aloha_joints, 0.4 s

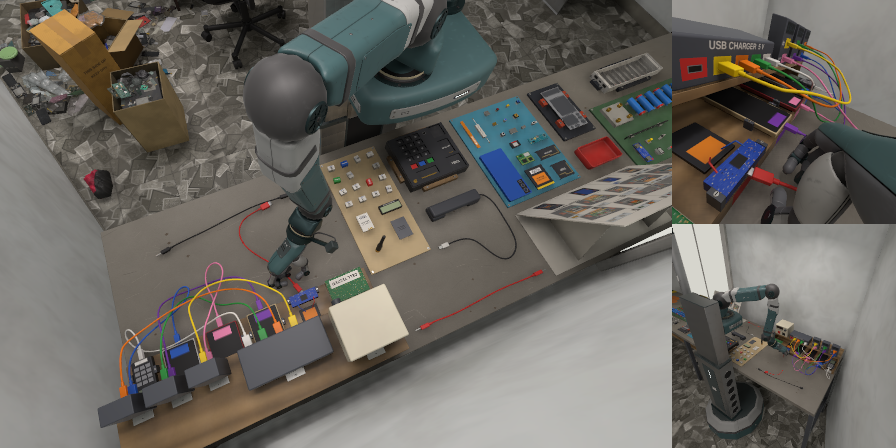R joints 59 70 123 -56 36, 311 -356 824, 40 2 -92, 6 -100 0, 10, tips 18 29 106, 18 65 108, 6 43 74. Torso joints 800. Base. Camera 520 -355 1690, -33 18 -93, 40 92 3
[1.029, 1.226, 2.140, -0.969, 0.626, 0.11, 0.018, 0.029, 0.106, 0.018, 0.065, 0.108, 0.006, 0.043, 0.074, 0.800, 0.000, 0.000, 0.000]

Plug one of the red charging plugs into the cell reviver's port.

[1.028, 1.241, 2.115, -0.949, 0.593, 0.11, 0.018, 0.029, 0.107, 0.018, 0.065, 0.108, 0.006, 0.043, 0.074, 0.800, 0.000, 0.000, 0.000]
